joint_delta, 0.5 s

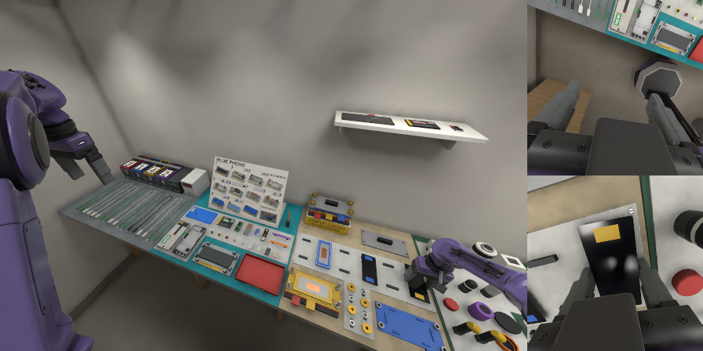R joints 88 44 36 47 -30 -60 16, 556 -510 18, 0 0 -100, -21 -98 0, 61. L joints 154 6 -53 78 48 -98 -24, 416 568 468, 0 0 -100, 0 -100 0, 94. Torso joints 789. Base. Camera 135 18 765, 78 17 -60, 21 -98 0

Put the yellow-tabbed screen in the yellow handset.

R598533462589470484549497 L501500499501500501499500 B500500500
